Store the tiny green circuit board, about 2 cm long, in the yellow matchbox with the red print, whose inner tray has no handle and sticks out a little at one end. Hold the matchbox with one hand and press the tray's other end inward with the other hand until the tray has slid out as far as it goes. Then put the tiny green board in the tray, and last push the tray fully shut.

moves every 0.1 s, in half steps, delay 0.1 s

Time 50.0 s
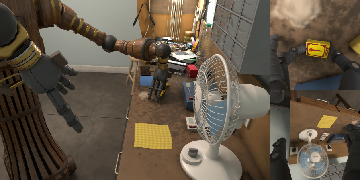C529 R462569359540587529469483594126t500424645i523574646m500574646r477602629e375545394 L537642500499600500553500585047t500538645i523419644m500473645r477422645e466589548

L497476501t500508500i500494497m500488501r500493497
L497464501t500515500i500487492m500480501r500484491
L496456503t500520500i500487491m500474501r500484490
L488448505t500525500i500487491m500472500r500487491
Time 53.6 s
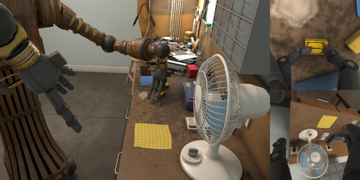C529 R462569359540587529469483594126t500424645i523574646m500574646r477602629e375545394 L538641501503600505552494585018t500524643i523402633m500488641r477403634e466590548

Lt500500501i500506505m500495504r500506504
Lt500503501i500506504m500492504r500505503
Lt500504501i500502501m500490504r500504503
Li500499499m500488505r500502501
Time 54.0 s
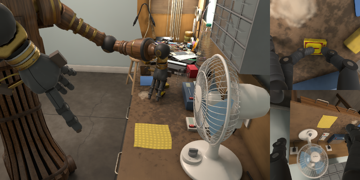C529 R462569359540587529469483594126t500424645i523574646m500574646r477602629e375545394 L538641502504600506552493585013t500522643i523409639m500491641r477410639e466590548

Lt500502502i500499499m500487505r500499499
Li500499499m500486505r500496497
Lt500503502i500497498r500494496
Li500495497m500486505r500494495
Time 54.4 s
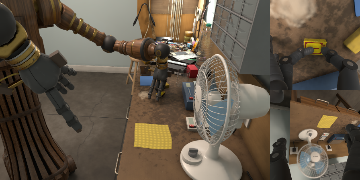C529 R462569359540587529469483594126t500424645i523574646m500574646r477602629e375545394 L538641502504600506552493585014t500522643i523408638m500490641r477409638e466590548

Li500495496r500494496
Li500496497r500495496
Lm500487505
Li500497498r500498498
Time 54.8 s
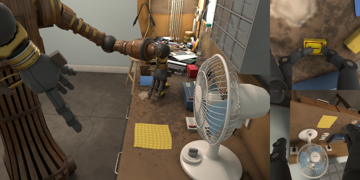C529 R462569359540587529469483594126t500424645i523574646m500574646r477602629e375545394 L538641502504600506552493585016t500522643i523402633m500489641r477402633e466590548

Lt500504501i500498498
Li500498498r500494495
Lm500487505r500496497
L500502500t500508502i500496496m500483506r500496497
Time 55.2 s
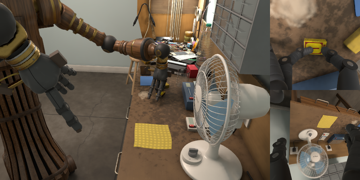C529 R462569359540587529469483594126t500424645i523574646m500574646r477602629e375545394 L538641502504600506552493585016t500523643i523402633m500489641r477402633e466590548

L500488500t500515502m500476506r500497497
L498484499t500518501i500497498m500473504r500497497
L497486501m500479501
L499488502i500496496
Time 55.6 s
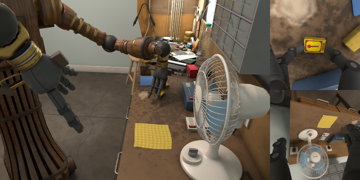C529 R462569359540587529469483594126t500424645i523574646m500574646r477602629e375545394 L538639502503600505552494585054t500537645i523400632m500465647r477401632e466589548

L500490500m500496500
L500496500i500498498
hold
hold
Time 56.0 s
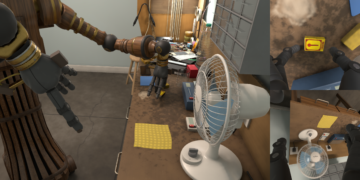C529 R462569359540587529469483594126t500424645i523574646m500574646r477602629e375544394 L538637502503600505552494585066t500542645i523398629m500459647r477401632e467588549

hold
hold
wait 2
L500510500
L498520499
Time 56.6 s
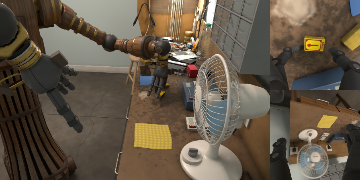C529 R462569359540587529469483594126t500424645i523574646m500574646r477602629e375545394 L538638502503600505552494585066t500542645i523397629m500459647r477401632e467588549

L497522501
L499520502
L500514500
L500508500
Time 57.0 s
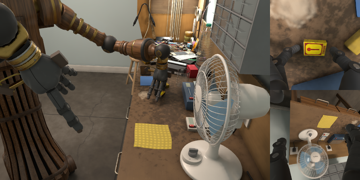C529 R462569359540587529469483594126t500424645i523574646m500574646r477602629e375545394 L538642502503600506552494585066t500542645i523397629m500459647r477401632e466590548

hold
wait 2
Lt500492500m500508500
Lt500488500m500512500
Lt500488500m500512500
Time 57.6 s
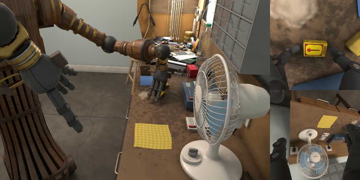C529 R462569359540587529469483594126t500424645i523574646m500574646r477602629e375545394 L538643502503600505552494585064t500541645i523397629m500459647r477401632e466590548

Lt500493500
Lt500496499i500501501m500507499r500498498
Lt500491498i500505504m500516496r500501500
Lt500485495i500506505m500525492r500504503
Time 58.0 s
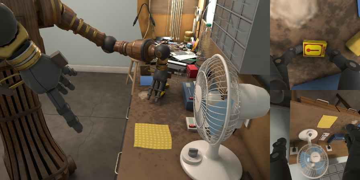C529 R462569359540587529469483594126t500424645i523574646m500574646r477602629e375545394 L538643502503600505552494585047t500532645i523397629m500468647r477401632e466590548

Lt500485496i500506505m500524493r500505504
Lt500483496i500506505m500525493r500504503
Li500506505r500503502
Li500507505
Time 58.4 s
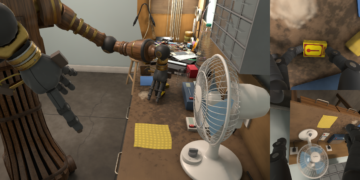C529 R462569359540587529469483594126t500424645i523574646m500574646r477602629e375545394 L538643502503600505552494585044t500531645i523404635m500470646r477408638e466591548

Li500507504r500501500
Li500507504
Li500507504
Li500507504
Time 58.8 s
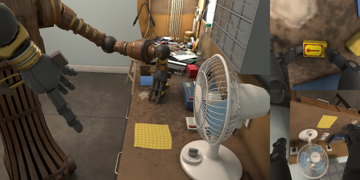C529 R462569359540587529469483594126t500424645i523574646m500574646r477602629e375545394 L538643502503600505552494585043t500531645i523413640m500470646r477415642e466591548

Lt500492498i500502501m500513497r500497498
Lt500501500i500496498m500501500r500499499
Lt500502500i500495497m500499500
Lt500502500m500497500
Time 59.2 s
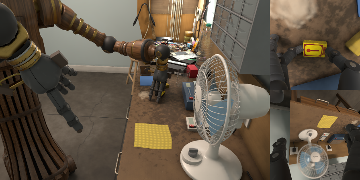C529 R462569359540587529469483594126t500424645i523574646m500574646r477602629e375545394 L538643502503600505552494585045t500532645i523416643m500469646r477417643e466591548

Lt500503500m500496500
Lt500508500i500495497m500492500r500492496
Lt500516500i500490493m500482500r500487492
Lt500523500i500488492m500471499r500483488
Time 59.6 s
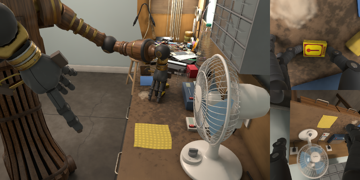C529 R462569359540587529469483594126t500424645i523574646m500574646r477602629e375545394 L538643502503600505552494585053t500536645i523412640m500465646r477418644e466590548

Lt500526500i500490492m500462497r500489492
Lt500529499i500494495m500457492r500495496
Lt500518500i500497498m500471493r500496497
Lt500510500i500498498m500496501
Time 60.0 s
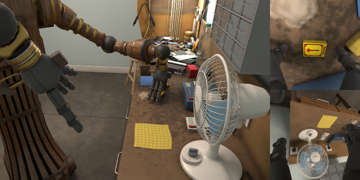C529 R462569359540587529469483594126t500424645i523574646m500574646r477602629e375545394 L538643502503600505552494585120t500563646i523401633m500425644r477405635e466591548

Li500496497m500510505r500496497
Lt500504500m500512506r500496496
Lr500496496
hold
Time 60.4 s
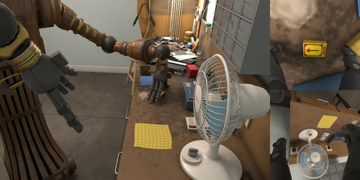C529 R462569359540587529469483594126t500424645i523574646m500574646r477602629e375545394 L538643502503600505552494585126t500573646i523398629m500422645r477401633e466591548

L500498500m500503501r500497498
L500496500i500498498m500504501
L500488500
L499474502
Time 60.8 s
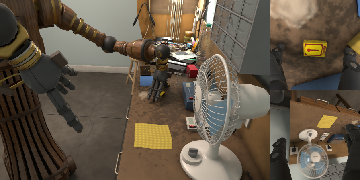C529 R462569359540587529469483594126t500424645i523574646m500574646r477602629e375545394 L538643502503600505552494585126t500576645i523399631m500426646r477397629e466590548

L497460501m500499500
L496450503
L487438504497500501500
L472428511495500502500
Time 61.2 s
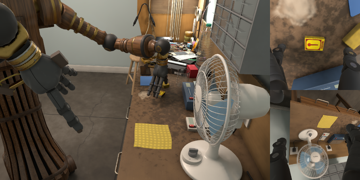C529 R462569359540587529469483594126t500424645i523574646m500574646r477602629e375545394 L537635502503600505552494585126t500576645i523399631m500426647r477397629e467587550

L461430510494500504500
L457440505493500505500
L465460502495500506500
L484484501
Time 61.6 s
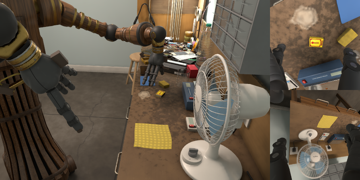C529 R462569359540587529469483594126t500424645i523574646m500574646r477602629e375544394 L530620503502600501552498585126t500576645i523399631m500426647r477397629e469575562

hold
hold
hold
hold
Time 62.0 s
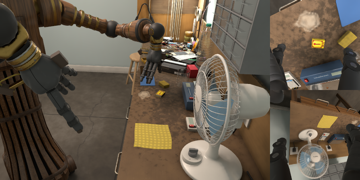C529 R462569359540587529469483594126t500424645i523574646m500574646r477602629e375545394 L528618503500600500552500585126t500576645i523399631m500426647r477397629e469573564

hold
hold
hold
hold
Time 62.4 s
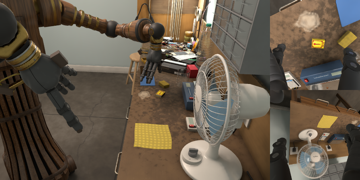C529 R462569359540587529469483594126t500424645i523574646m500574646r477602629e375545394 L528618503500600500552500585126t500576645i523399631m500426647r477397629e469573564

hold
hold
hold
hold
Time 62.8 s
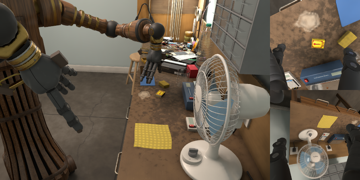C529 R462569359540587529469483594126t500424645i523574646m500574646r477602629e375545394 L528618503500600500552500585126t500576645i523399631m500426647r477397629e469573564

hold
hold
hold
hold
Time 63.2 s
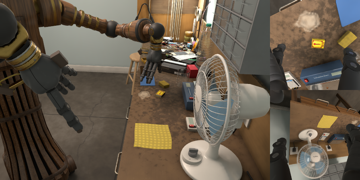C529 R462569359540587529469483594126t500424645i523574646m500574646r477602629e375545394 L528618503500600500552500585126t500576645i523399631m500426647r477397629e469573564

done
